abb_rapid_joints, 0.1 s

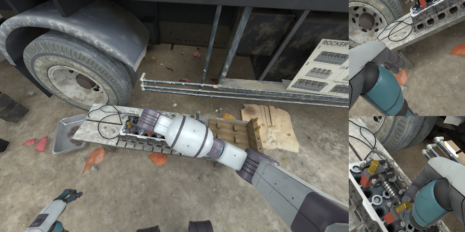R joints 67 18 -60 106 7 -80 50, 664 106 522, 0 -1 -100, 97 23 0, 1, tips 19 43 153, 27 73 154, 9 56 87. L joints -28 31 25 135 30 -37 10, 282 423 493, 0 0 -100, -100 0 0, 119, tips 21 13 152, 30 -130 154, 6 -130 154. Torso joints 253. Base. Head -6 55. Camera 257 -7 1189, 57 -6 -82, -10 -100 0
T_ROB_R: MoveAbsJ [67.5,17.6,-60.4,105.7,6.6,-80.5,50.4], vmax, fine, tool0;
T_ROB_R: g_MoveTo 1.2;
T_ROB_R: Set_thumb [18.5,42.7,152.7];
T_ROB_R: Set_index [26.6,72.9,154.3];
T_ROB_R: Set_middle [8.9,55.6,87.0];
T_ROB_L: MoveAbsJ [-28.3,30.7,24.7,134.8,30.3,-37.2,10.0], vmax, fine, tool0;
T_ROB_L: g_MoveTo 119.0;
T_ROB_L: Set_thumb [21.4,13.5,151.9];
T_ROB_L: Set_index [30.0,-129.6,153.6];
T_ROB_L: Set_middle [5.8,-130.1,154.5];
Set_torso [253.0];
Set_base [0.0,0.0,0.0];
Set_head [-5.7,55.3];

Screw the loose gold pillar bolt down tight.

T_ROB_R: MoveAbsJ [67.5,17.5,-60.4,105.7,6.6,-80.6,50.4], vmax, fine, tool0;
T_ROB_R: g_MoveTo 0.0;
T_ROB_R: Set_thumb [25.5,47.7,151.2];
T_ROB_R: Set_index [24.5,68.0,152.8];
T_ROB_R: Set_middle [8.9,55.5,86.2];
Set_base [-0.1,-0.1,0.0];
